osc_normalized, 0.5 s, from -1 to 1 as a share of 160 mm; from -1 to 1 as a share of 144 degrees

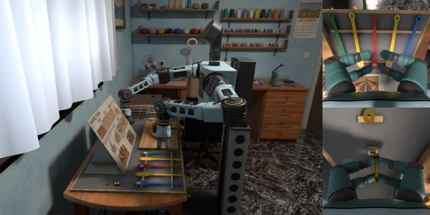R 583 -29 45, 1 21 -98, -100 0 -1, 2, tips 19 -9 109, 19 9 109, -19 6 107, -19 -6 107. L 326 361 113, 0 0 -100, 0 100 0, 14, tips 19 15 109, 19 -15 109, -19 -15 109, -19 15 109. Base. Camera 308 1338 662, 3 -95 -32, -100 -3 1

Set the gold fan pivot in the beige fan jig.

[-0.699, -0.023, 0.198, -0.001, 0.001, 0.003, 1.00, 0.000, 0.000, 0.000, 0.000, 0.000, 0.000, 0.000, 0.000, 0.000, 0.000, 0.000, 0.000, -0.001, 0.000, 0.000, 0.000, 0.000, 0.000, 0.75, 0.000, 0.000, 0.000, 0.000, 0.000, 0.000, 0.000, 0.000, 0.000, 0.000, 0.000, 0.000, 0.000, 0.000, 0.000]
